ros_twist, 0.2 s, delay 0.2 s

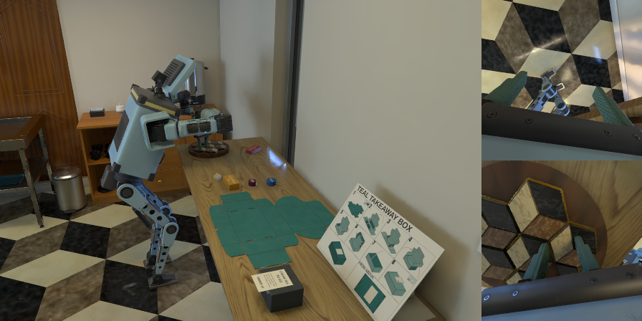R 352 -35 47, 0 0 -100, -91 -43 0, 43. L 342 362 87, 0 0 -100, 74 -67 0, 110. Base. Camera -245 -2091 880, 35 85 -40, 92 -38 0

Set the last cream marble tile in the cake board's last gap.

right_twist: {linear: {x: 0.004, y: -0.069, z: 0.076}, angular: {x: 0.00, y: 0.00, z: 0.00}}
right_gripper: {position: 0.052}
left_twist: {linear: {x: 0.000, y: 0.000, z: 0.000}, angular: {x: 0.00, y: 0.00, z: 0.00}}
left_gripper: {position: 0.110}
cmd_vel: {linear: {x: 0.000, y: 0.000}, angular: {z: 0.00}}
